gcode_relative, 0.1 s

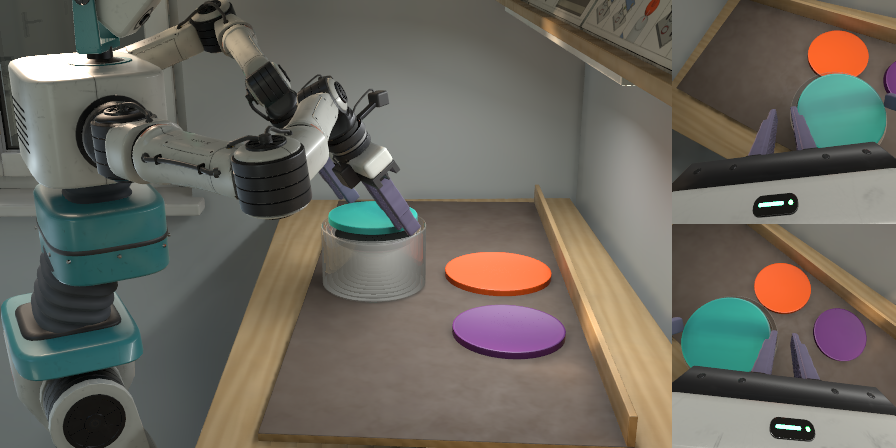R 477 -291 153, 56 1 -83, 3 -100 1, 26. L 470 -88 153, 56 2 -83, 4 -100 0, 26. Base. Camera -201 -1452 603, 41 86 -32, 90 -44 -2

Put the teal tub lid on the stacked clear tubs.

T1 G91 G1 X-0.6 Y-0.8 Z-3.5 A0.0 B0.0 C0.0 S26.6
T2 G91 G1 X-0.7 Y-0.8 Z-4.2 A0.0 B0.0 C0.0 S26.6
